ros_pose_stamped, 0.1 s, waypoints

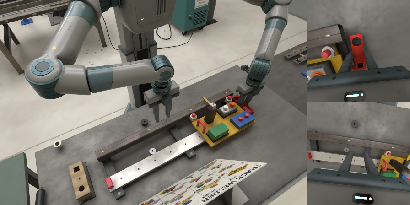R 506 -197 178, 0 0 -100, 5 100 0, 42. L 574 269 18, 0 0 -100, 11 99 0, 40. Base. Camera 926 -448 835, -58 30 -76, 51 86 -5
right_pose: {position: {x: 0.5063, y: -0.1970, z: 0.1782}, orientation: {x: -0.023, y: -1.000, z: 0.000, w: 0.001}}
right_gripper: {position: 0.0416}
left_pose: {position: {x: 0.5740, y: 0.2689, z: 0.0178}, orientation: {x: -0.056, y: -0.998, z: -0.002, w: 0.002}}
left_gripper: {position: 0.0397}
base: {forward: 0.0000, left: 0.0000, turn_left: 0.000}

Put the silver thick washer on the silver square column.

right_pose: {position: {x: 0.5064, y: -0.1979, z: 0.1776}, orientation: {x: -0.023, y: -1.000, z: 0.004, w: -0.001}}
left_pose: {position: {x: 0.5740, y: 0.2689, z: 0.0378}, orientation: {x: -0.056, y: -0.998, z: 0.002, w: -0.002}}
left_gripper: {position: 0.0004}
base: {forward: -0.0001, left: -0.0001, turn_left: 0.000}
